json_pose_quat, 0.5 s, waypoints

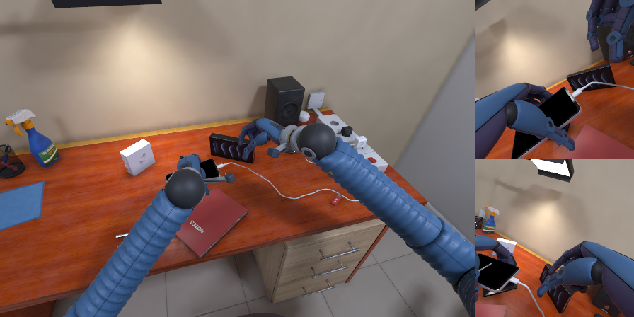R 641 -197 195, 34 48 -81, 89 11 44, 16, tips 16 19 145, 15 64 142, 6 36 76, -9 31 70. L 632 -64 105, 34 -25 -91, -94 -15 -31, 64, tips 10 -4 146, 23 -86 141, 6 -78 140, -11 -83 137. Camera 93 -25 667, 72 -20 -66, -26 -97 1
{"right": {"position": [0.641, -0.197, 0.195], "rotation": [0.018, -0.590, -0.745, -0.310], "gripper": 0.016, "thumb": [0.016, 0.019, 0.145], "index": [0.015, 0.064, 0.142], "middle": [0.006, 0.036, 0.076], "ring": [-0.009, 0.031, 0.070]}, "left": {"position": [0.632, -0.064, 0.105], "rotation": [0.020, -0.728, 0.651, -0.217], "gripper": 0.064, "thumb": [0.010, -0.004, 0.146], "index": [0.023, -0.086, 0.141], "middle": [0.006, -0.078, 0.140], "ring": [-0.011, -0.083, 0.137]}}

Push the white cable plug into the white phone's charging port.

{"right": {"position": [0.647, -0.259, 0.231], "thumb": [0.015, 0.019, 0.145], "middle": [0.007, 0.036, 0.078], "ring": [-0.009, 0.032, 0.070]}, "left": {"position": [0.573, -0.085, 0.073], "rotation": [-0.073, -0.757, 0.638, -0.118], "gripper": 0.049, "thumb": [0.012, -0.032, 0.147], "index": [0.021, -0.062, 0.138], "middle": [0.006, -0.072, 0.139], "ring": [-0.010, -0.077, 0.136]}}
